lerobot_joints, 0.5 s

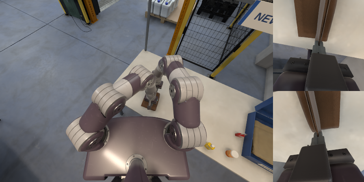R joints -5 56 38 64 -15 26 -138, 468 -177 896, -5 -12 -99, 39 91 -13, 4. L joints -45 58 31 75 28 15 -6, 336 -124 896, -5 -12 -99, -40 -91 13, 4. Torso joints 893. Base. Head 0 62. Camera 7 -2 1749, 47 0 -88, 0 -100 0
{"right_j1.pos": -5.3, "right_j2.pos": 56.5, "right_j3.pos": 37.8, "right_j4.pos": 64.1, "right_j5.pos": -14.8, "right_j6.pos": 25.8, "right_j7.pos": -138.1, "right_grip.pos": 5, "left_j1.pos": -45.0, "left_j2.pos": 58.2, "left_j3.pos": 30.6, "left_j4.pos": 75.2, "left_j5.pos": 28.0, "left_j6.pos": 14.6, "left_j7.pos": -5.6, "left_grip.pos": 4, "t1.pos": 892.8, "forward.pos": 0.0, "left.pos": 0.0, "turn_left.pos": 0.0, "pan.pos": -0.1, "tilt.pos": 62.1}

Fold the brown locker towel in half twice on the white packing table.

{"right_j1.pos": -8.0, "right_j2.pos": 61.6, "right_j3.pos": 35.6, "right_j4.pos": 59.3, "right_j5.pos": -16.7, "right_j6.pos": 29.6, "right_j7.pos": -133.9, "right_grip.pos": 0, "left_j1.pos": -41.6, "left_j2.pos": 57.4, "left_j3.pos": 37.0, "left_j4.pos": 70.2, "left_j5.pos": 37.5, "left_j6.pos": 15.1, "left_j7.pos": -18.3, "left_grip.pos": 2, "t1.pos": 892.8, "forward.pos": 0.1, "left.pos": 0.2, "turn_left.pos": 0.0, "pan.pos": -0.1, "tilt.pos": 62.1}
